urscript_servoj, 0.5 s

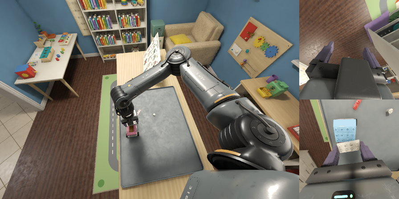R joints 86 39 -107 105 -72 -8 13, 441 -197 152, 0 0 -100, -61 -79 0, 63. L joints -12 109 -51 105 -25 5 101, 207 611 97, 0 0 -100, 0 -100 0, 94. Torso joints 563. Base. Head -55 58. Camera 200 -57 833, 31 -44 -84, -82 -58 0
servoj([1.5038, 0.6858, -1.8625, 1.8342, -1.2621, -0.1320, 0.2211]) # right
rq_move(85) # right
servoj([-0.2113, 1.9003, -0.8856, 1.8330, -0.4383, 0.0858, 1.7585]) # left
rq_move(0) # left
set_torso([0.563])
set_base([0.000, 0.000, 0.0000])
set_head([-0.9580, 1.0067])

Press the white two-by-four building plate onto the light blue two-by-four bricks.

servoj([1.4830, 0.6747, -1.8479, 1.7496, -1.2539, -0.1312, 0.3122]) # right
rq_move(112) # right
set_base([0.000, 0.000, -0.0003])
